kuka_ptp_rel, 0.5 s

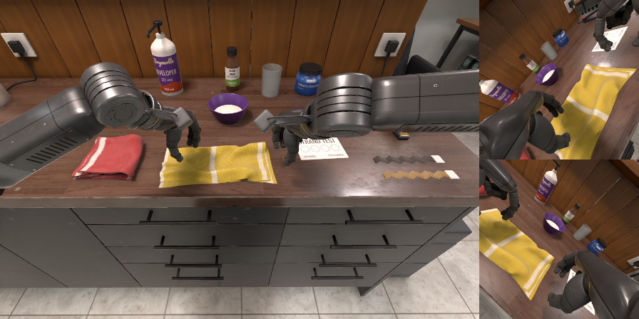R joints 124 38 -114 117 65 -60 78, 505 -100 987, 9 2 -100, 98 18 9, 38, tips 15 20 125, 24 72 126, 6 72 126, -10 40 66, -21 39 59. L joints 82 43 -64 109 62 -78 38, 526 126 975, 3 -2 -100, -91 40 -4, 39, tips 15 -20 124, 24 -74 125, 6 -74 125, -10 -40 66, -22 -39 59. Torso joints 241. Base. Head 0 39. Camera 123 0 1333, 72 0 -70, 0 -100 0

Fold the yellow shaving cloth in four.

R: PTP_REL {A1 5.02, A2 12.52, A3 -0.68, A4 8.01, A5 -2.88, A6 1.67, A7 -4.96}
R: GRIP(35.3)
R: SET_thumb({thumb_x 0.1, thumb_y 1.8, thumb_z -0.2})
R: SET_index({index_x 0.0, index_y 0.2, index_z -0.6})
R: SET_middle({middle_x 0.0, middle_y 0.1, middle_z -0.6})
R: SET_ring({ring_x -1.0, ring_y 0.0, ring_z -0.2})
R: SET_little({little_x 0.2, little_y 0.0, little_z 1.1})
L: PTP_REL {A1 0.82, A2 -4.30, A3 1.12, A4 -6.55, A5 9.13, A6 3.99, A7 -18.26}
L: GRIP(35.0)
L: SET_thumb({thumb_x 0.0, thumb_y -1.0, thumb_z -0.2})
L: SET_index({index_x 0.0, index_y 1.4, index_z 0.1})
L: SET_middle({middle_x -0.1, middle_y 2.8, middle_z -0.5})
L: SET_ring({ring_x 0.0, ring_y -1.0, ring_z -0.2})
